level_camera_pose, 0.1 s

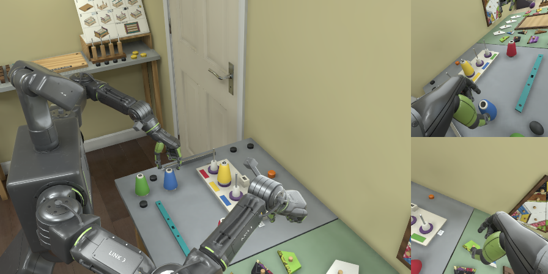R 184 783 793, -12 95 28, 91 -1 41, 23, tips 15 20 124, 15 73 125, 7 43 74, -10 40 66, -22 39 59. L -158 875 1148, -4 96 -29, -100 -1 10, 33, tips 15 -13 125, 15 -80 126, 7 -44 74, -10 -40 66, -21 -39 60. Base. Camera 978, -2 55 84, 100 3 0
R546696448488595528591499541023t500500500i500500500m500500500r500500500l500500500 L461719537496596471400499510033t500500500i500500500m500500500r500500500l500500500 B500500500

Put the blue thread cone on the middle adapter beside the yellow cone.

R546696448488595528591499541024t501500500l501501501 L460723537496596471400499510034
